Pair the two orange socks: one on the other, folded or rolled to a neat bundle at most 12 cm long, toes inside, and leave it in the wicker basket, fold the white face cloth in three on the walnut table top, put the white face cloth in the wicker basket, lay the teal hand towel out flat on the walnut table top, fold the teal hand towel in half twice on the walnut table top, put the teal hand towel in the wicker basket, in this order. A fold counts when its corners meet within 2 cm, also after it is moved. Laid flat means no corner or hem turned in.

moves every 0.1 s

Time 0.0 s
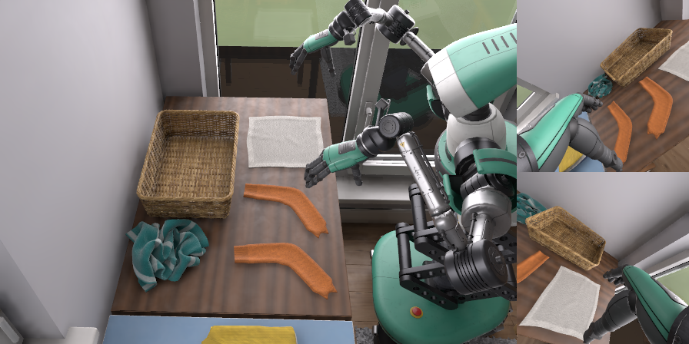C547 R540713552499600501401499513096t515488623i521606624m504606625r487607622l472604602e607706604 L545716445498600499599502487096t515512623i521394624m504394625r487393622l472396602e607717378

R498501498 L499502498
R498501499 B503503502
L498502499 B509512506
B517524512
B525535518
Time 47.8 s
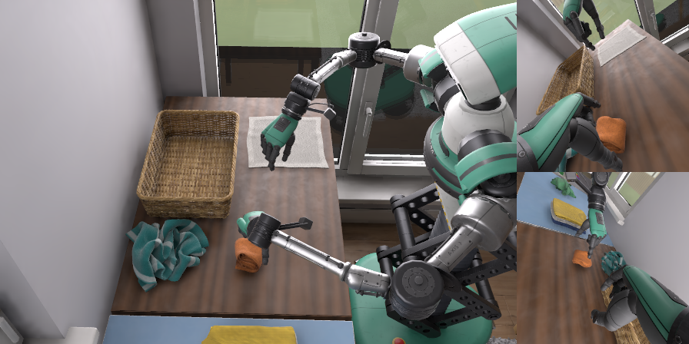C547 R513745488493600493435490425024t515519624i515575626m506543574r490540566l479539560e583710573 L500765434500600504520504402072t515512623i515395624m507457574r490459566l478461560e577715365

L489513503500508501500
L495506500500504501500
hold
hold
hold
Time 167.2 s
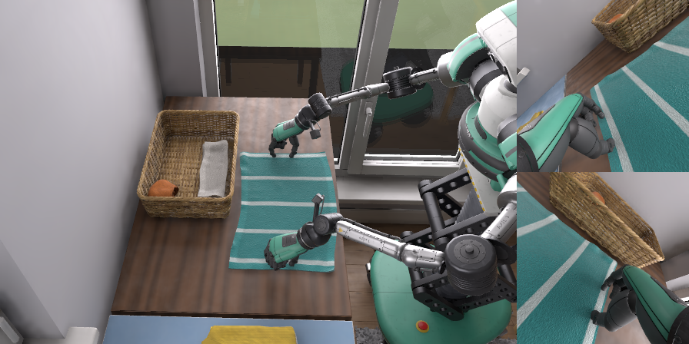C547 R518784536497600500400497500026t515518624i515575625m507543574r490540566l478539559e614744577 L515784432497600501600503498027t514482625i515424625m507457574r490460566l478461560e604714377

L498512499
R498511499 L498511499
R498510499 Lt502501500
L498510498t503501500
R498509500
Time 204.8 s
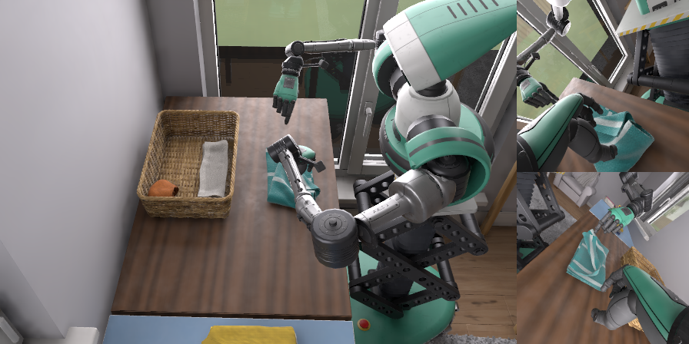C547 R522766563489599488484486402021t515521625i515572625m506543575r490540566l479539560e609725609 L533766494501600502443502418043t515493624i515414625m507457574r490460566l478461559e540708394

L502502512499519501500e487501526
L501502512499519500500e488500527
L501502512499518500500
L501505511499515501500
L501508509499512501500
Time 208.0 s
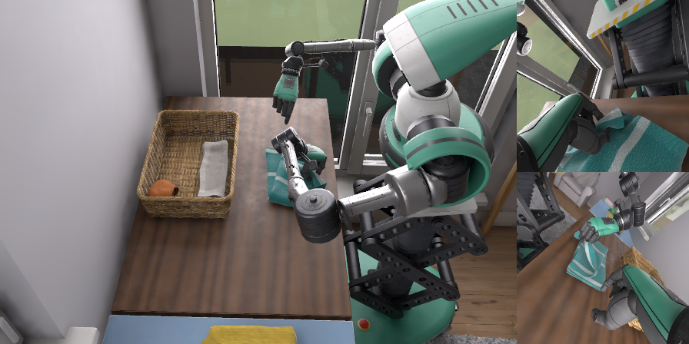C547 R522766563489599488484486402021t515521625i515572625m506543575r490540566l479539560e609725609 L542779507500600500418500443000t515465622i516443623m507457568r490460561l479460555e533715415

L500499500i499497502m500499498r500499498
Lt500502501m500499500r500498500
Lm500500502r500499502l500500501
Lm499500503l500500502
Lm499500503r500500503l500500503
Lt500497499i501504499m500500503
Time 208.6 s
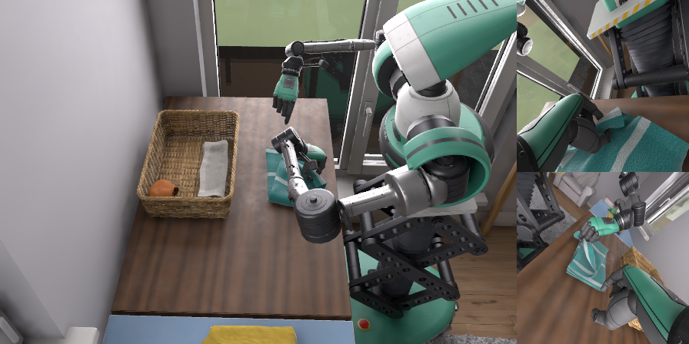C547 R522766563489599488484486402021t515521625i515572625m506543575r490540566l479539560e609725609 L542779507500600500418500443005t516468624i516440625m506456569r490459561l478460556e533715415

Lt501490497i502510497m500500501r500500501
Lt501484495i503516494m500500498r499499498l500500498
Lt501485495i502514494m500500497
Lt501486495m500500497r500500497l501499498
Li502513495m500500497r500499497l501499498
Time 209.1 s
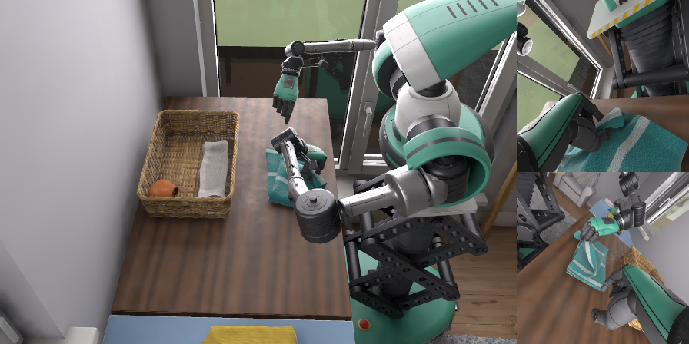C547 R522766563489599488484486402021t515521625i515572625m506543575r490540566l479539560e609725609 L542779507500600500418500443000t516462622i517446623m506456568r490458560l478460555e533715415

Lm500500497l501499498
Lt501486495m500500497r500499497
Lt501485495i502514494m500500497l500500498
L500499501500499500500i503514494m500499498r500499498
L501498503500497500500m500499498l500499498
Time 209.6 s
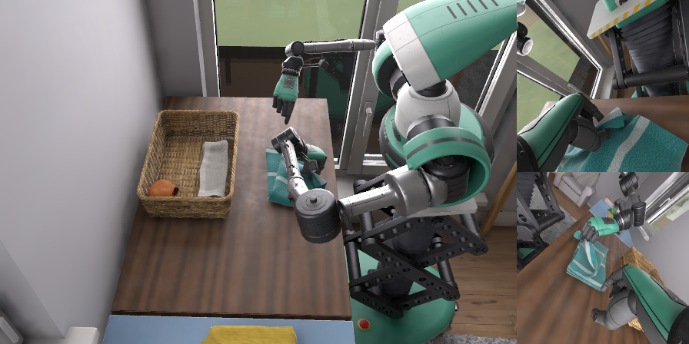C547 R522766563489599488484486402021t515521625i515572625m506543575r490540566l479539560e609725609 L542779507500600500418500442000t516462623i516446624m506456564r490457557l479459552e533715415

L503495507500492500500i503515494
L504492511500487500500
L504490513500484501500t500485494e498490499
L504490515500482501500i501516493e498488500
L504492516500481500500t501484494e498490501
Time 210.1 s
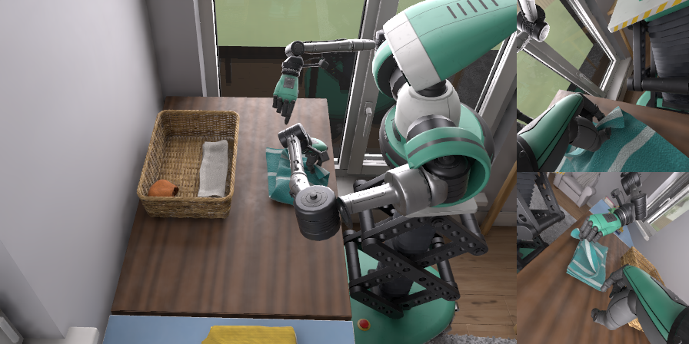C547 R522766563489599488484486402021t515521625i515572625m506543575r490540566l479539560e609725609 L544775513500600499434499425000t516462623i518446624m506455562r490457556l478458551e532712415

L503495517501481500500t501484494e498492503
L503498518501481500500
L502499518500481500500
L501501518500481500500
L500501518501481501500
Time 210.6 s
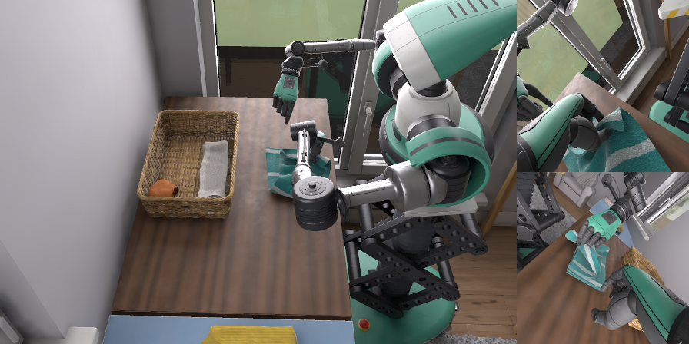C547 R522766563489599488484486402021t515521625i515572625m506543575r490540566l479539560e609725609 L545774522500600499465500406000t515462623i517446624m506455562r490457556l478458551e531708419

L498502517501481501500
L493503516500481500500e498494513
L489504514500483500500
L486504511500487500500
L484505508500492500500
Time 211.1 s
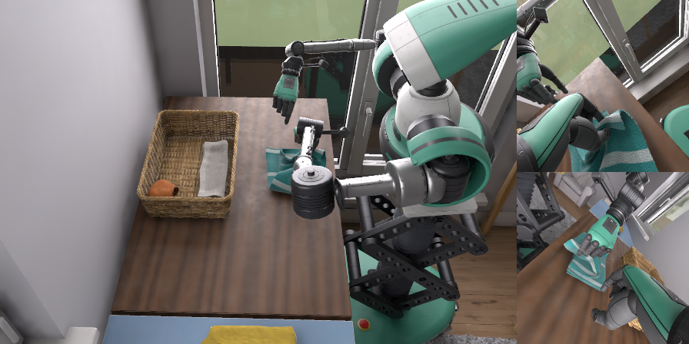C547 R522766563489599488484486402021t515521625i515572625m506543575r490540566l479539560e609725609 L540776530500600499495499400000t514462623i517446624m506455562r490457556l478458551e530706425

L483504505
L486503503
L490502501500499501500
L494501501
L497501500
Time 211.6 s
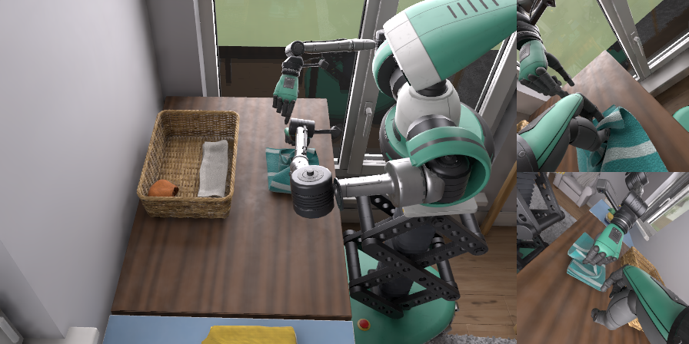C547 R522766563489599488484486402021t515521625i515572625m506543575r490540566l479539560e609725609 L534778532500600499499499400000t514462623i517446624m506455562r490457556l478458551e530708426

hold
hold
hold
L499498496
L497496492501500499500
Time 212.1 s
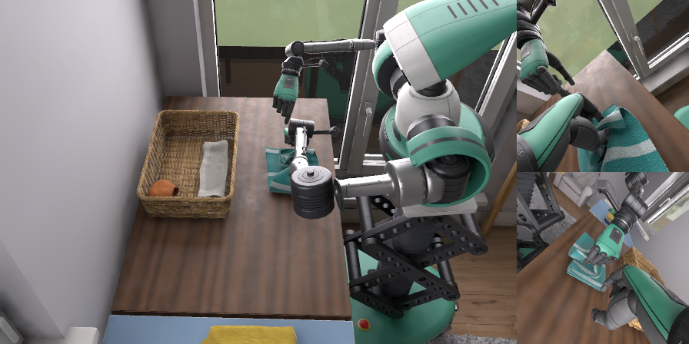C547 R522766563489599487484486402021t515521625i515572625m506543575r490540566l479539560e609725609 L533778531500600500498500400000t514462623i517446624m506455562r490457556l478458551e530708426

L495493486
L493492481
L493491477e502490478
L493491475
L493491473
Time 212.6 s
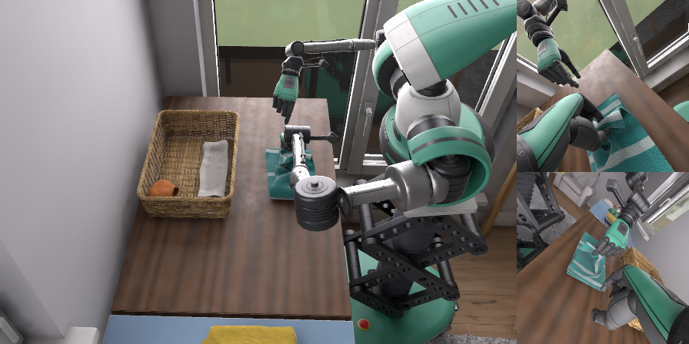C547 R522766563489599487484486402021t515521625i515572625m506543575r490540566l479539560e609725609 L530773520500600501499501400000t514462623i517446624m506455562r490457556l478458551e531704415

L494492472
L495492472
L495493474
L497495480
L498497487
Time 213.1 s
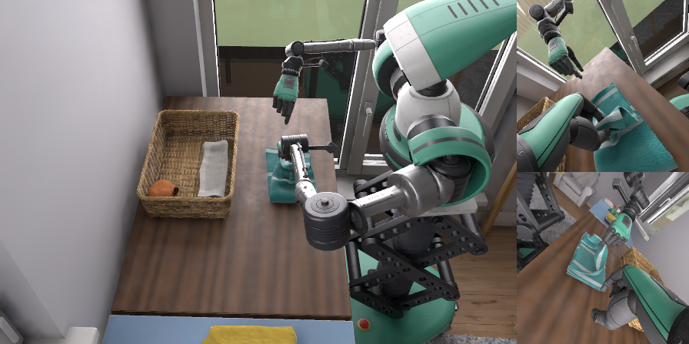C547 R522766563489599488484486402021t515521625i515572625m506543575r490540566l479539560e609725609 L528770507500600501499501400000t514462623i517446624m506455562r490457556l478458551e535702401

L499498494
hold
hold
hold
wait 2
R501501493500499499500t500495500i500505500
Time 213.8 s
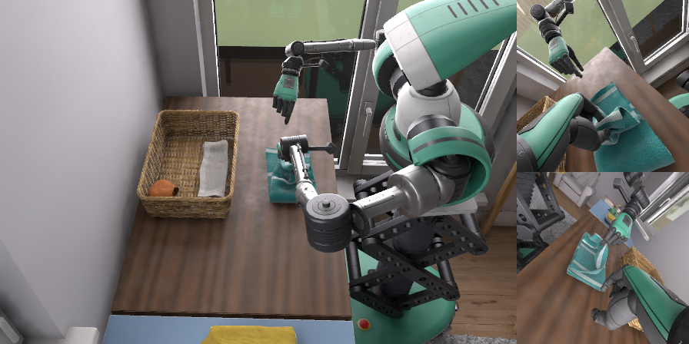C547 R522766562489599488484486402021t515521625i515572625m506543575r490540566l479539560e609725609 L527770506500600500498500400000t514462623i517446624m506455562r490457556l478458551e536702400

R501502485500497498500t500489500i500511500
R501503475500495498500t500486500i500514500e485489505
R501504469500494497500 Le499497500
R502504467500494497500
R502504467499494497500
